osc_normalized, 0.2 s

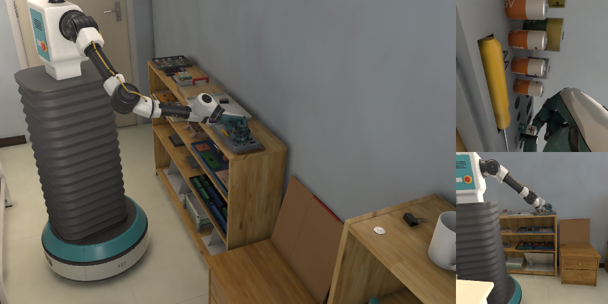R 395 -741 908, -11 -78 -62, 99 -16 4, 0, tips 18 35 106, 19 55 109, 7 45 65, -10 43 57, -22 41 52. Base. Camera -646 -1823 1723, 57 65 -50, 76 -65 3

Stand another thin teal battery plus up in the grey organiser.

[0.000, 0.000, 0.000, 0.000, 0.000, 0.000, 1.00, 0.003, -0.029, 0.012, -0.006, 0.021, 0.019, 0.000, 0.000, 0.000, 0.000, 0.000, 0.000, 0.000, 0.000, 0.000, 0.000, 0.000, 0.000]
